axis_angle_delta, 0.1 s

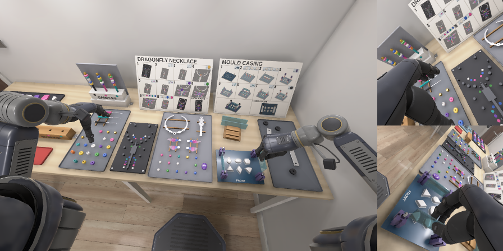R 391 -273 113, 1 7 -100, -1 100 7, 0, tips 15 39 124, 24 53 125, 7 54 125, -10 42 56, -22 42 51. L 404 368 230, 0 0 -100, -100 0 0, 96, tips 15 12 123, 21 -106 124, 4 -106 125, -13 -107 122, -28 -104 102. Base. Camera 107 7 665, 60 5 -80, 9 -100 0

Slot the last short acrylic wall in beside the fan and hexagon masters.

right position: -0.2 -0.1 -0.8; rotation: -0.06 -0.99 -0.09 2.3; thumb: 0.1 0.9 -0.3; index: -0.1 -0.4 -0.1; middle: 0.0 -0.5 -0.2; ring: 0.0 0.0 0.0; little: 0.0 0.0 0.0
left position: 0.0 0.0 0.0
base: 0.0 0.0 0.0
